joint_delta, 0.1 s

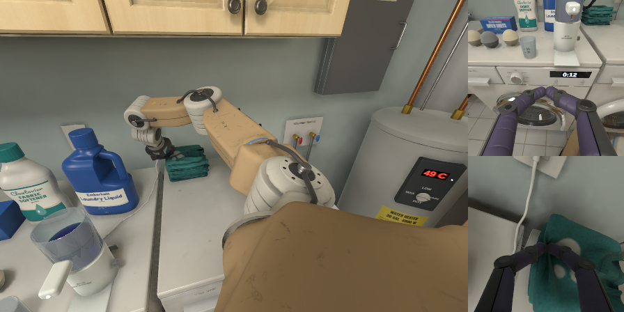R joints 106 52 -118 61 -68 -24 -131, 504 -663 85, 27 -60 -76, -71 -66 27, 0, tips 0 -8 145, 0 8 144. L joints 7 26 -28 138 -46 -43 142, 338 32 61, 54 -73 -41, -81 -59 0, 0, tips 0 7 145, 0 -7 146. Torso joints 458. Base. Head -75 32. Camera 48 -88 500, 23 -82 -52, -96 -27 0

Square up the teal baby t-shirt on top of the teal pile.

R500496500492504505491500t500514494i500480490 Lt500497499i500503499 B500500500
